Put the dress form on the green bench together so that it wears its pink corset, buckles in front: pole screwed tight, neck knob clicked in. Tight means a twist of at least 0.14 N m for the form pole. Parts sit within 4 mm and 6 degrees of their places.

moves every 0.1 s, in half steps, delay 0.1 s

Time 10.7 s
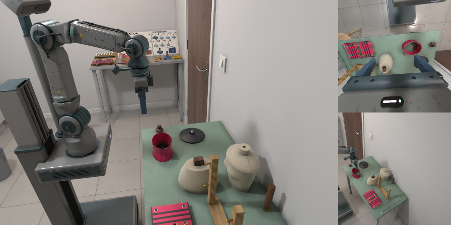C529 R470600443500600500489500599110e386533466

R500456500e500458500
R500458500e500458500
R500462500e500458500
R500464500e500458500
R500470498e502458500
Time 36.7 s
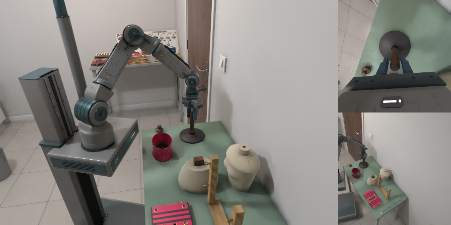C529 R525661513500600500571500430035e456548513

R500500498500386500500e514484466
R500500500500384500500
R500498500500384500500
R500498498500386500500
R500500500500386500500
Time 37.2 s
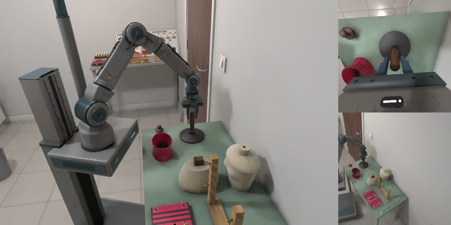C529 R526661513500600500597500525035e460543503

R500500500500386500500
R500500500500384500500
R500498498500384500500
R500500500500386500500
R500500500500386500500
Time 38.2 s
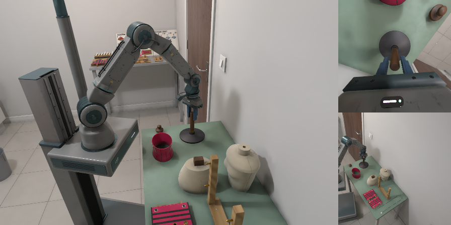C529 R526661513500600500430500571035e470540483

R500500498498386500500
R498500500500384500500
R500500498500384500500
R500500498500386500500
R500500502500386500500
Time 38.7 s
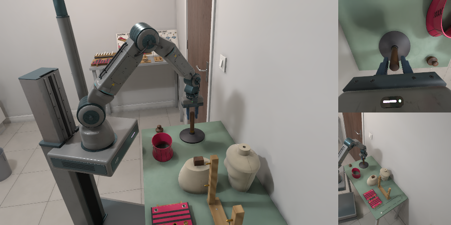C529 R526661513500600500403500475035e474541474

R500500500500386500500
R500500498500386500500
R500500500498386500500
R500500500498386500500e517514471
R500500500500392500500
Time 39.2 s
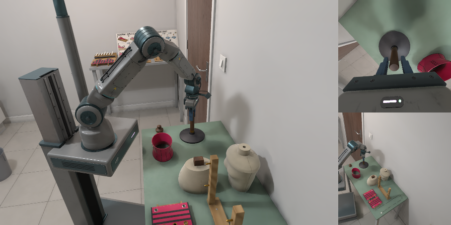C529 R526661513500600500473500404035e479545465

R500500498500432500500
R500500500500474500500
R500500502
R500500500500500500465
hold
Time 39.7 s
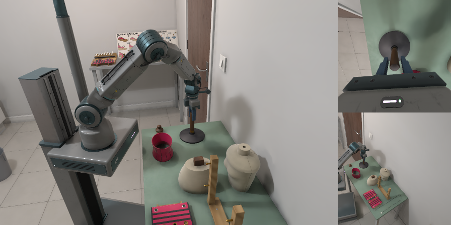C529 R526661513500600500525500403035e482547460

hold
hold
hold
hold
R500500498500548500500
R500500498500594500500
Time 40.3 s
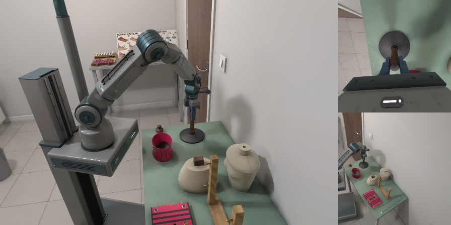C529 R526661513500600500522500402023e482547460

R498500500500614500500
R498500500500616500500
R500500500502616500500
R500500500502614500500
R500500500502614500500
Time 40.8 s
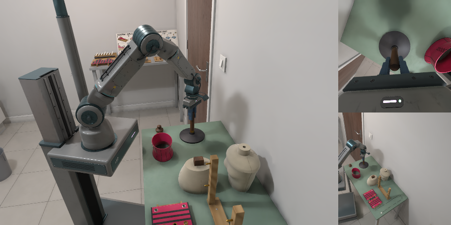C529 R526661513500600500427500431023e477543469

R500500500500614500500
R500500500500616498500
R500500500500616498500e476492539
R500500500500614498500
R500500500500614498500
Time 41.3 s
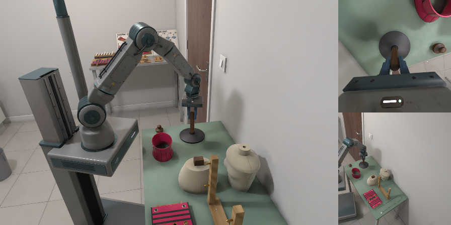C529 R526661513500600500404500529023e473541478

R500500498500614498500
R500500500500614498500
R500500500500614498500
R500500500500616498500
R500500500500616498500
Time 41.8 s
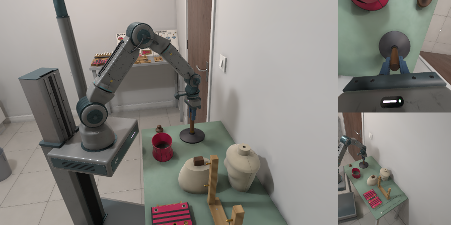C529 R526662513500600500476500597023e468541487

R500500500500614498500e479504542
R500500500500614500500
R498500500500614500500
R498500500500614500500
R498500500500616500500
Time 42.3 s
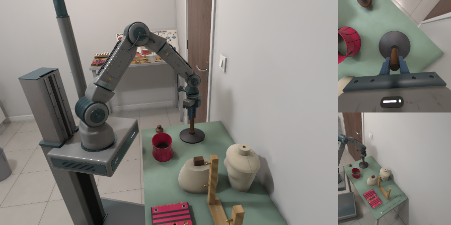C529 R526662513500600500572500569023e463542497

R498500500500616500500
R498500500500614500500
R498500500500614500500
R498500500500614500500
R498502500500614502500e481522545
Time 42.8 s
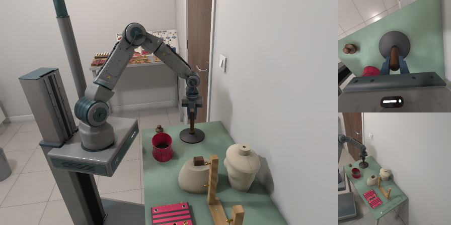C529 R526662513500600500596500472023e459545507

R498502500500608502512
R498500500500568500500
R500500498500526500500
R500500498
R500500500500492500500
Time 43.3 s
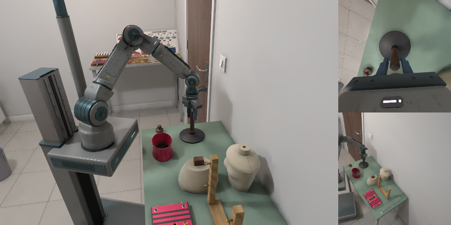C529 R526662513500600500561500421035e455549514

R500500500500452500500
R500500498500410500500
R500500498500390500500
R500498500500386500500
R500498500500384500500
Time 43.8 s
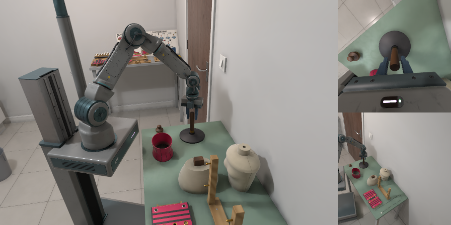C529 R526662513500600500596500473035e458546509

R500500500500384500500
R500500500500386500500
R500500500500386500500
R500498498500386500500
R500500498500386500500
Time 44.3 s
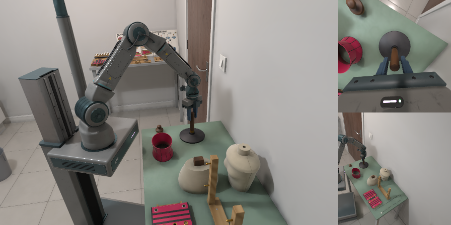C529 R526662513500600500571500570035e463542499

R500500500500386500500
R500500500500386500500
R500498500500384500500
R500498500500384500500e514498468
R500500500500386500500
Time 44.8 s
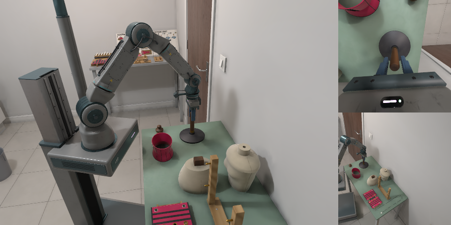C529 R526662513500600500475500597035e467541489

R498500500500386500500
R500500498500386500500
R500500498500386500500
R500500500500386500500
R498500500500386500500
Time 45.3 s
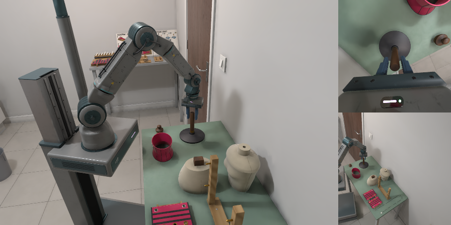C529 R526662513500600500404500527035e472541480

R500500500498386500500
R500500500498384500500
R500500500500384500500
R500500498500386500500
R500500498500386500500
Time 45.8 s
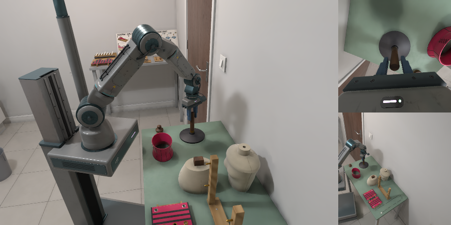C529 R526662513500600500429500430035e476543470

R500500500500386500500e518512469
R500500500500386500500
R500500500500394500500
R500500498500432500500
R500500500500474500500
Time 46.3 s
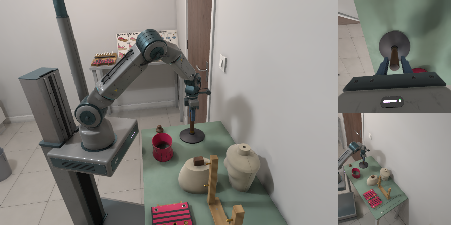C529 R526662513500600500519500402035e481546461

hold
R500500500500500500465
hold
hold
hold
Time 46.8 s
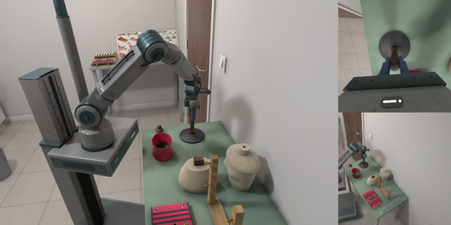C529 R526662513500600500525500403023e482547460

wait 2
R500500498500548500500
R500500500500594500500
R498500500500614500500
R498500500500614500500
R500500500500616500500
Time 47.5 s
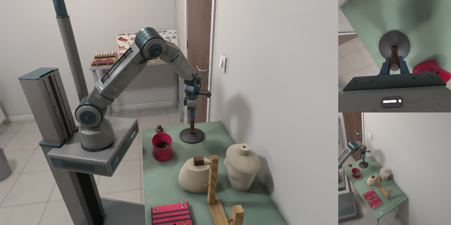C529 R526662513500600500472500404023e479545465

R500500500500616500500
R500500500500614500500
R500500500500614500500
R500500500502616499500
R500500500500616498500
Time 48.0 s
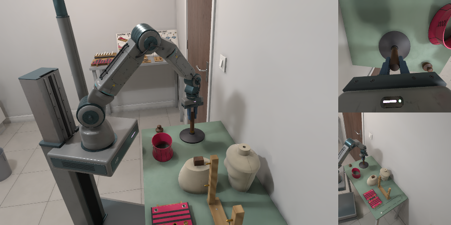C529 R526662513500600500403499476023e475542475

R500500500500614498500e478494540
R500500500500614498500
R500500500500614498500
R500500498500614498500
R500500500500614498500
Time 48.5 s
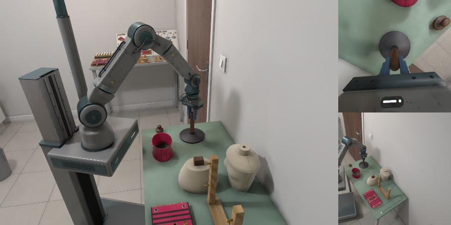C529 R526662513500600500431500573023e470541484

R500500500500616498500
R500500500500616498500
R500500500500614498500
R500500500500614500500e479506542
R498500500500614500500
